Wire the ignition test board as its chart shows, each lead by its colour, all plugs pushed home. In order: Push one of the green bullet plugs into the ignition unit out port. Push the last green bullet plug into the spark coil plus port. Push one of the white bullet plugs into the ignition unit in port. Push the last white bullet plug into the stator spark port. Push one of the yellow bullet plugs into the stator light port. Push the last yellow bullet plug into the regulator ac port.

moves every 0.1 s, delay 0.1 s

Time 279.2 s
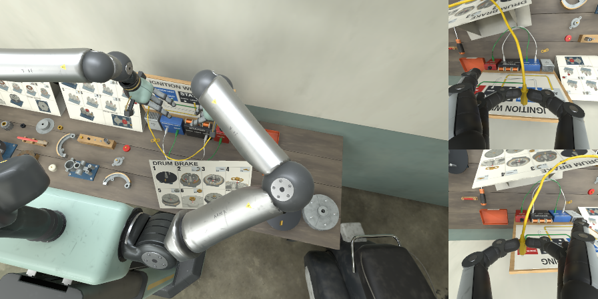C567 R492690357497599515401495511007t500486628i523588641m500510631r477577646e527618280 L432690372509599513405505531007t500515628i523422645m500490631r477423645e351605344

R511503524502498500500 L509507523502500498500
R518510533502497500500 L516519532502500496500
R522518535503497500500 L520531533501500495500
R522528527503498499500m500492495r500501500e501511515 L519543523500500495500t500495498m500509495
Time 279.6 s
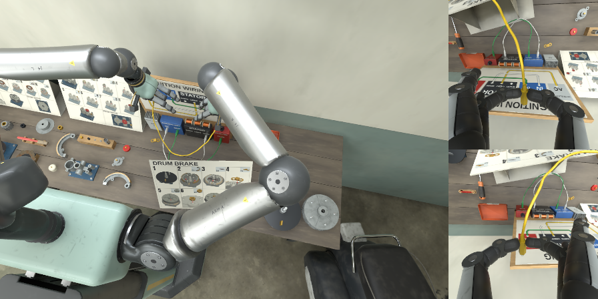C567 R496692365496598517400495508007t500486628i523588641m500510631r477577646e525619285 L436694380512598515405507531007t500515628i523422645m500490631r477423645e355609347

R519535515502498499500t500505497m500490495e504514510 L517549508499499494500t500494497m500510494
R515540503t500506496m500489494 L514552497499499494500t500493497m500512493e505532519
R512544495500500500500t500507495m500487492e514530505 L513553491498499494500t500492496m500513492e506533517
R509545492t500508495m500486492e514532505 L515552489498500494500t500491495m500515490e507535516
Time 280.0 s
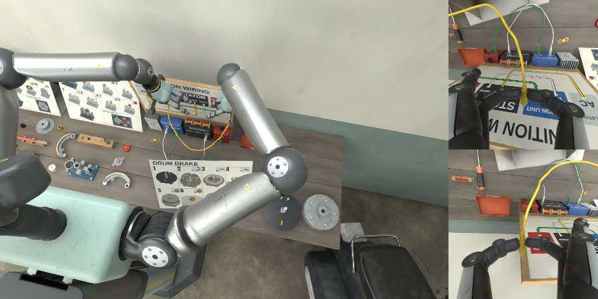C567 R506708374496598518400495505007t500486628i523588641m500510631r477578645e527625289 L445715387519597513406515530006t500514628i523422645m500490631r477423645e360623355

R508548492499500500500t500509495m500486491r500500499e512534505 L516554490498500494500m500516489e508539515
R504546493499499500500m500485491 L516552490498500494500e509538512
R501545492499500500500t500506496m500490494r500499500e507527506 L516552488497500494500m500516490e509540510
R499535492499500500500t500505497m500491495e505525505 L516552487497500494500e512542509
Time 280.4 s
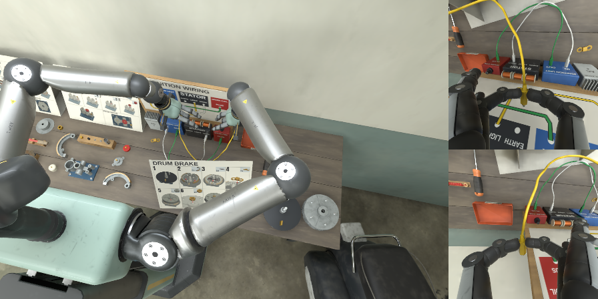C567 R509728371496599517400495505006t500486628i523588641m500510631r477577645e533639290 L452738382527596509407524529006t500514628i523422645m500491630r477423645e363638361

R498524494499500500500t500504497m500493496 L515552487498500494500e514540505
R498512496t500504498m500493497 L512553489498500495500
L509553491499500496500
L505551495
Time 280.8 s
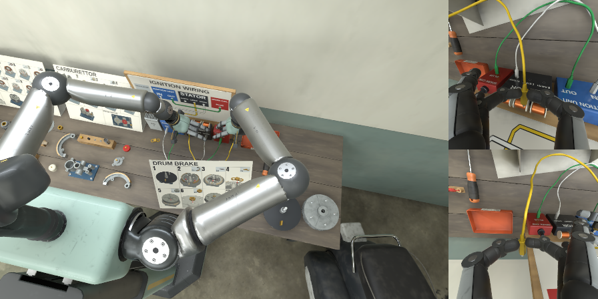C567 R509740369496599515400495505007t500486628i523588641m500510631r477577645e535646291 L460762377535594505409532527006t500514628i523422645m500491630r477423645e368655364

L502548497500500498500e512535496
L500536499e508527496
L499523499e506520497
L498512499t500492495m500513492
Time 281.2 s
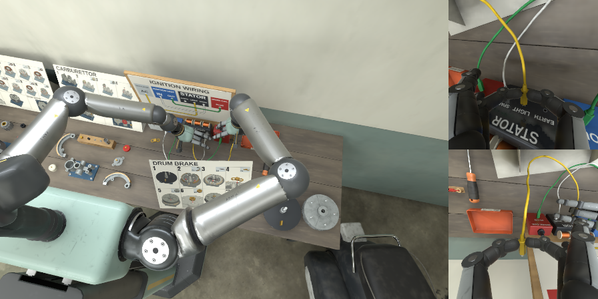C567 R509740369496599515400495505007t500485628i523588641m500510631r477577645e535646291 L462782375537593504410535527006t500514629i523422645m500491630r477423645e372670363

Lt500495497i500501500m500508495
Lt500496498m500507497
Lm500507496
Li500499500
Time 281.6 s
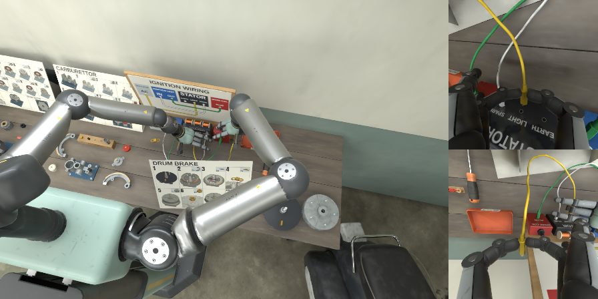C567 R509740369496599515400495505007t500485628i523588641m500510631r477577645e535646291 L462785375538593504410535527006t500514629i523423645m500490631r477423645e373673362

hold
hold
L501498502499499500500t500495497m500509495
L503498505498498501500
L504499505498498501500
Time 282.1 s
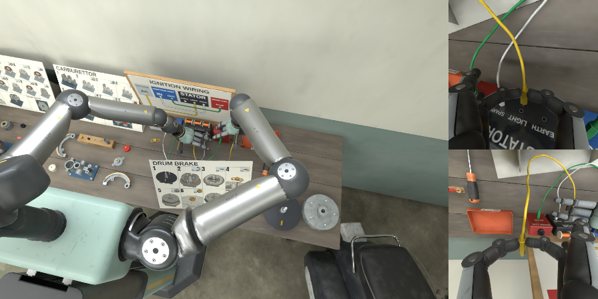C567 R509740369496599515400495505007t500485628i523588641m500510631r477577645e535646291 L463785376538593504410535526006t500514629i523422645m500490631r477423645e373673362

L504499504498499500500
hold
L499498500
hold
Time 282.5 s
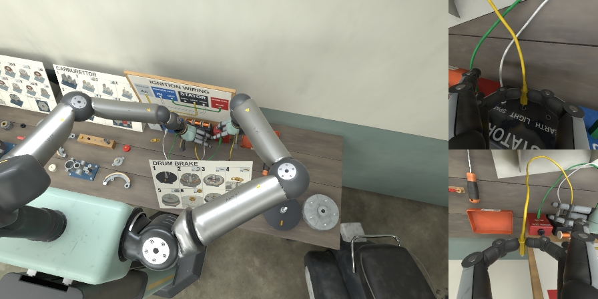C567 R510740369496599515400495505007t500485628i523588641m500510631r477577645e535646291 L464785378537593502409535524006t500514629i523422645m500490631r477423645e375674361

hold
hold
L499499502
L500500504499500500500
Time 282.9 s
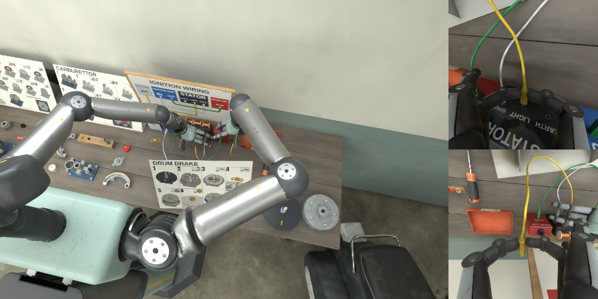C567 R509740369496599515400495505007t500485628i523588641m500510631r477577645e535646291 L464784378537593502409535524006t500514629i523422645m500490631r477423645e375674361

L500500503
L499501502
L499501502
L499501502
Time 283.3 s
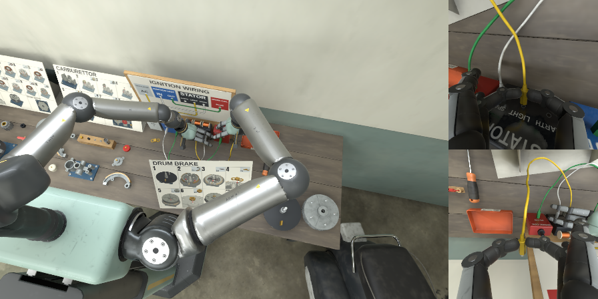C567 R509740369496599515400495505007t500485628i523588641m500510631r477577645e535646291 L465785380537593501409535523006t500514629i523422645m500490631r477423645e376675361

L499499503
L499498503
Rt500504498m500492495r500501500 L499497504t500494496m500511493e501505499
L499497504t500492496m500513492r500499500e500506499
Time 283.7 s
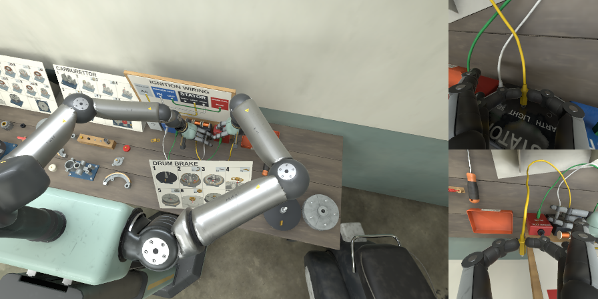C567 R509740369496599515400495505007t500485628i523588641m500510631r477577645e535646291 L465785380537593501409535524006t500514628i523422645m500490631r477423645e377675360

Lt500491495m500515491r500499500e501504499
Lt500490494m500516490
Lt500489493m500518488
Lt500488493
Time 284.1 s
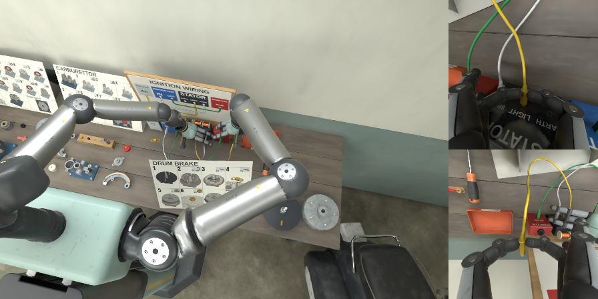C567 R509740369496599515400495505007t500485628i523588641m500510631r477578645e535646291 L465785381536593501409535524006t500514628i523422645m500491630r477423646e376677360

hold
hold
L501497503500503500500
L502496504500506500500
L503496505500505500500
